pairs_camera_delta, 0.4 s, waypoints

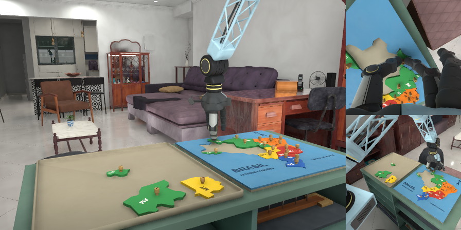R 168 77 1097, 5 96 28, 24 -28 93, 4, tips 0 -15 175, 30 95 176, 0 12 177, -30 95 176. Base. Camera 326, -1 -98 -19

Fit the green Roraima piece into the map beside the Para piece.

position x=-1 y=-9 z=-2 rotation rx=+0.2 ry=+0.0 rz=+0.0 grip=-4 thumb thumb_x=+0 thumb_y=+1 thumb_z=+1 index index_x=+0 index_y=+30 index_z=-19 middle middle_x=+0 middle_y=+1 middle_z=+1 ring ring_x=+0 ring_y=+30 ring_z=-19 | base forward=+0 left=+0 turn_left=+0.0
